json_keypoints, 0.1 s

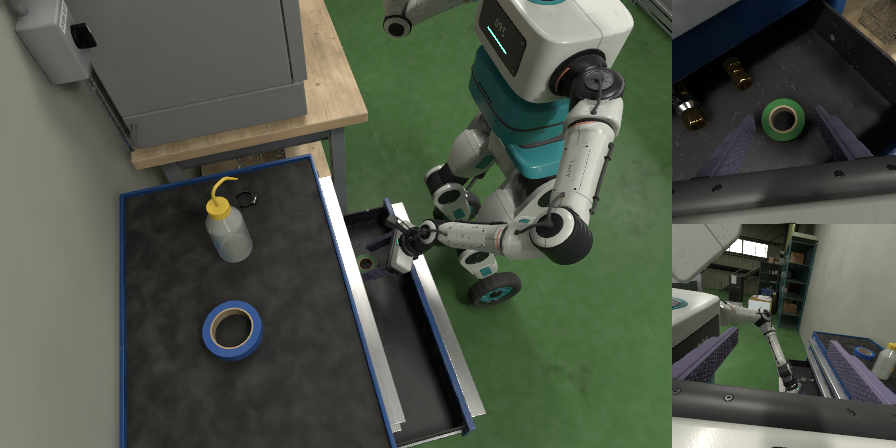R 296 -91 578, 7 100 -7, 100 -7 1, 128. L 514 244 27, 54 -27 -80, -47 -88 -1, 84. Camera 701 825 1186, -10 -53 -84, -97 24 -4
{"right": {"points": [288.1, -210.5, 586.4, 222.1, -86.2, 577.3, 369.8, -95.9, 578.9]}, "left": {"points": [449.9, 276.8, 123.3, 490.1, 198.2, 26.9, 538.4, 290.1, 28.1]}}

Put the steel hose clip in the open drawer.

{"right": {"points": [287.8, -210.5, 586.5, 221.9, -86.3, 577.3, 369.6, -95.9, 579.0]}, "left": {"points": [444.3, 277.6, 149.0, 488.3, 198.9, 54.2, 533.4, 292.4, 54.4]}}
